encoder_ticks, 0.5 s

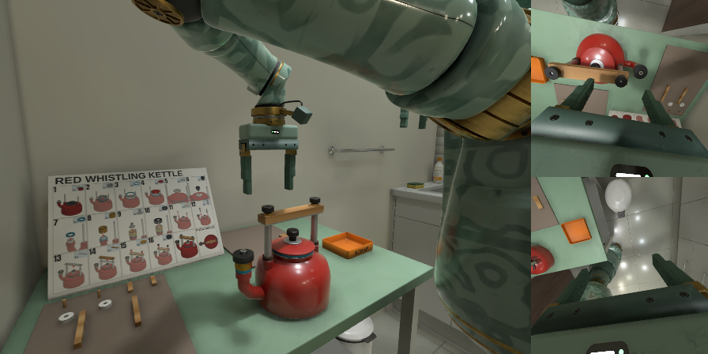R joints 163 52 -137 111 -87 108 -172, 381 -297 410, 3 1 -100, -1 -100 -1, 110. L joints 136 67 -125 127 -107 102 -161, 358 304 262, -1 0 -100, 7 100 0, 86. Torso joints 390. Base. Camera -42 570 345, 83 -54 -13, -54 -84 0
3905,2635,488,3305,1056,3282,88,110,3592,2814,629,3492,827,3208,212,86,390,0,0,2048

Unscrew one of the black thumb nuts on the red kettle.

3905,2635,488,3306,1056,3282,88,110,3530,2824,605,3502,791,3141,172,44,390,0,0,2048
